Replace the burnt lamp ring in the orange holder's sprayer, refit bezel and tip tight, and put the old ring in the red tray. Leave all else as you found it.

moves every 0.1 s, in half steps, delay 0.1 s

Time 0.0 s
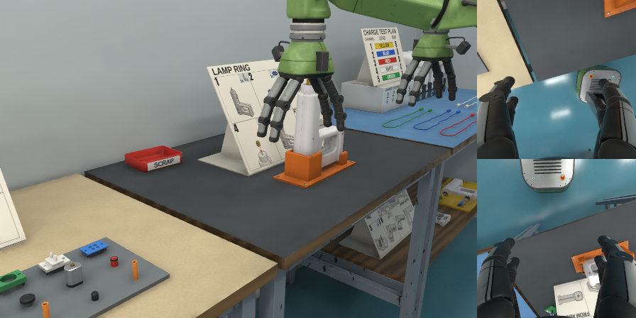C519 R616551522500600500414500449126t518426647i518574647m482574647r482426647e682516492 L530551444500600500586500551126t518574647i518426647m482426647r482574647e606496430

R504498500 L504498500
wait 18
B502501504
B505504516
B510509531
B515514545
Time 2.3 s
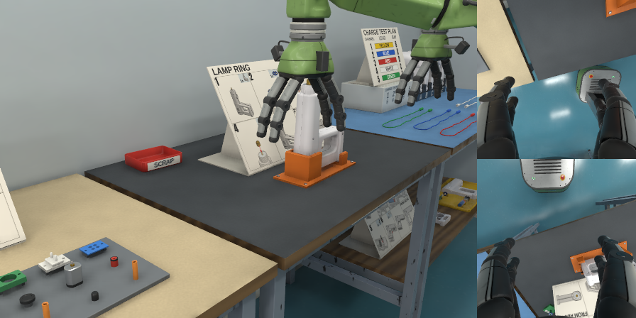C519 R614551521500600500415500447126t518426647i518574647m482574647r482426647e680516493 L529551441500600500585500553126t518574647i518426647m482426647r482574647e604496429

B520517556
B522520565
R498500498 L498500498 B524522571
B524522572
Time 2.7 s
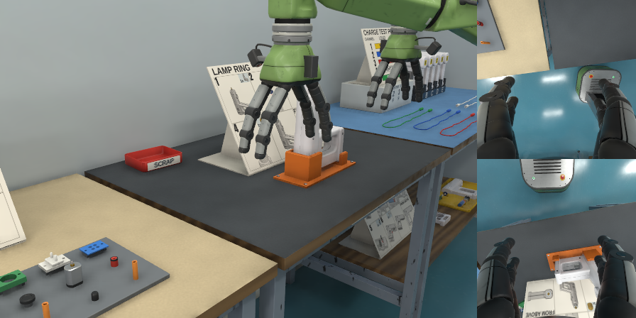C519 R590551511500600500425500434126t518426647i518574647m482574647r482426647e660516493 L519551419500600500575500566126t518574647i518426647m482426647r482574647e596496419

B523521571
B521520565
B518516555
B514512543
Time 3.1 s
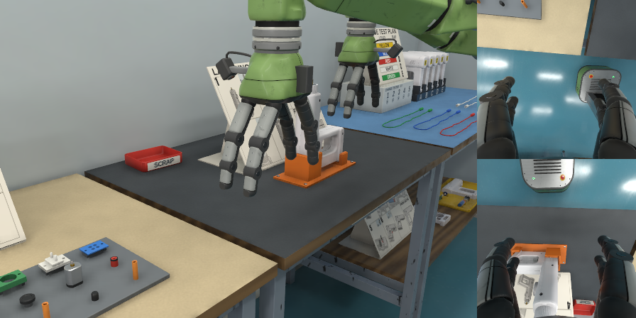C519 R562551492500600500440500420126t518426647i518574647m482574647r482426647e635516489 L512551387500600500560500580126t518574647i518426647m482426647r482574647e588496403

B510508530
B505504514
hold
hold
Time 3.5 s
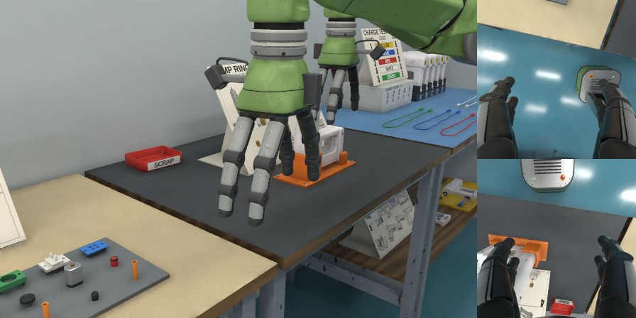C519 R552551481500600500448500415126t518426647i518574647m482574647r482426647e624516486 L512551372500600500552500585126t518574647i518426647m482426647r482574647e586496396

hold
hold
hold
hold
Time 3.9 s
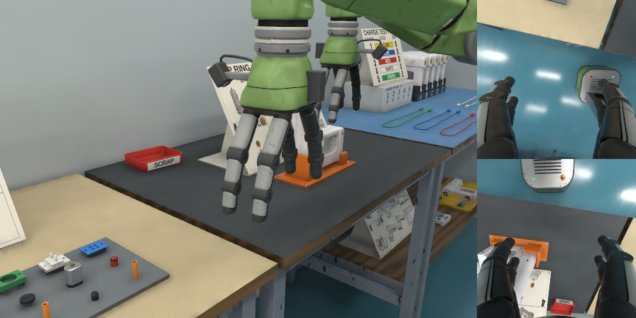C519 R553551482500600500448500415126t518426647i518574647m482574647r482426647e624516486 L513551373500600500552500585126t518574647i518426647m482426647r482574647e586496396

hold
hold
R521502521496480504500t500502500i500499500m500499500r500501500 L508490526500526500500t500498500i500502500m500502500r500498500e503514508
R539508540490460507500t500507500i500493500m500493500r500507500e547508521 L511484549500552500500t500493500i500507500m500507500r500493500e507530516
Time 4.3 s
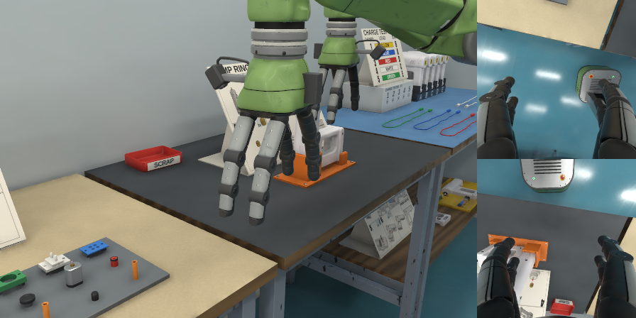C519 R552551482500600500448500415126t518426647i518574647m482574647r482426647e624516486 L512551373500600500552500585126t518574647i518426647m482426647r482574647e586496396

R550514555489450509500t500512500i500488500m500488500r500512500e564504526 L512480561500566500500t500488500i500512500m500512500r500488500e507538518
R552514563489448511500t500511500i500489500m500489500r500511500e566500526 L512478563500570500500t500489500i500511500m500511500r500489500e505532518
R548516567491446513500t500509499i500489499m500489499r500510499e560506522 L512482565500570500500t500491500i500511500m500511500r500489500e505522518
R543516571491446515500t500506500i500489500m500489500r500511500 L510482563502568500500t500494500i500511500m500511500r500489500
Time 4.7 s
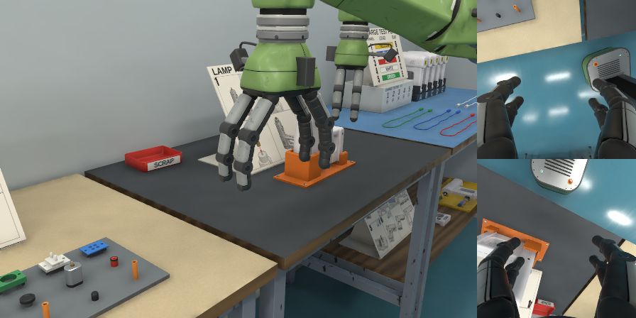C519 R561553492495600492479491403110t518437647i518563647m482563647r482437647e637517491 L514547384500600500584500554110t518563647i518437647m482437647r482563647e588503399

R537516574493444514500t500505500i500489500m500489500r500511500 L510482563502566498500t500495500i500511500m500511500r500489500
R531514576493444516500t500505500i500488500m500488500r500512500 L510482563502566498500t500495500i500511500m500511500r500489500
R521516579493444518500t500506500i500489497m500489497r500511498 L512482565500566500500t500494500i500511498m500511498r500489498
R509518580495444520500t500508500i500489493m500489493r500511493 L514482565500568500500t500492499i500511493m500511493r500489493
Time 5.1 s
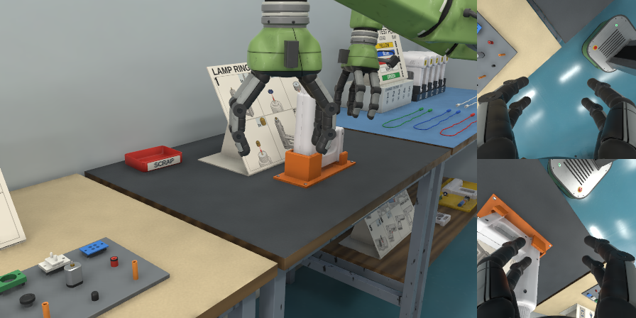C519 R568557507489598481522484404090t518445647i518550647m482550647r482450647e645518496 L516544398500600500600500506090t518556647i518449647m482449647r482551647e589503403

R497518578497446522500t500509500i500488487m500488487r500512487 L514482565502568500500t500492500i500507496m500507496r500493496
R483518577498446524500t500509498i500490487m500490487r500511486 L512484563502568500500t500491498i500505494m500505494r500495494
R471520572498448524500t500509494i500496493m500496493r500504493 L512486563500568498500t500491495e497500516
R462520563500452524500t500509490i500498495m500498495r500502495e478498527 L512486563500568498500t500495496i500501499m500501499r500499499e495502516
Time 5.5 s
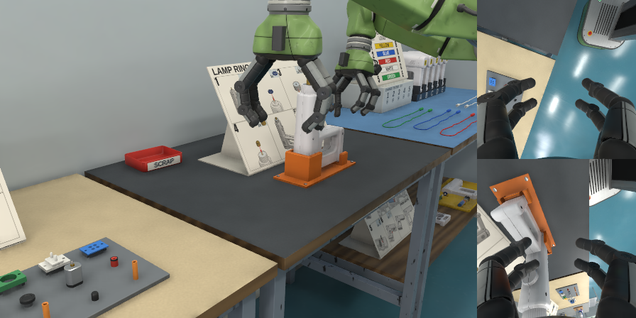C519 R567561524483594472561488422064t518455646i518534635m482534635r482465635e643518503 L518540412499600500590500456070t518546646i518460642m482460642r482540642e591503407

R461518549500458524500t500510487i500499498m500499498r500501498 L512484565502568500500t500498502i500506498m500506498r500494498
R468512534499466518500t500504494 L514484565502568500500t500500499i500500499m500500499r500500499
R483504517501482512500t500502496 L518486563500568500500t500497498i500501500m500501500r500499500
Rt500501497 L518488561500568500500t500493496i500505499m500505499r500495499
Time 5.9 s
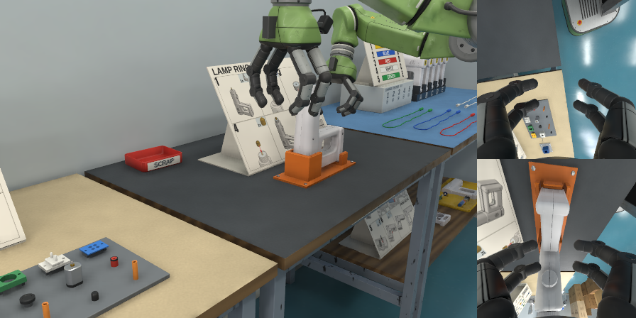C519 R559565535479591464584498446050t518466634i518532631m482532631r482468631e635515512 L520537427500600500556500417060t518541645i518465639m482465639r482535639e591503410

R504498498502500502500t500502500i500497499m500497499r500503499 L518488563502568498500t500498497i500499500m500499500r500501500
Rt500503501i500493498m500493498r500507498 L516488563502568498500t500500497i500498500m500498500r500502500
Rt500501499i500501500m500501500r500499500 L516490563500568500500
Ri500502501m500502501 L516490565500568500500
